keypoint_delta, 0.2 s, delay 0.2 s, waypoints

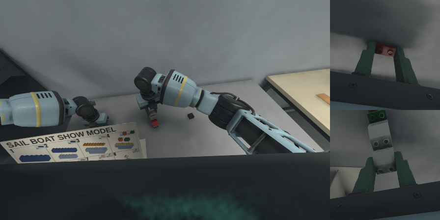R -70 477 336, 0 100 -1, 90 0 43, 31. L -362 590 297, 0 100 0, 100 0 10, 31. Base. Head -2 54. Camera 602, 0 81 59, 100 0 0

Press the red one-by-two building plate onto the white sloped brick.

R500500500528500514472500487 L500501501469499497531499503 B500499500 E505498
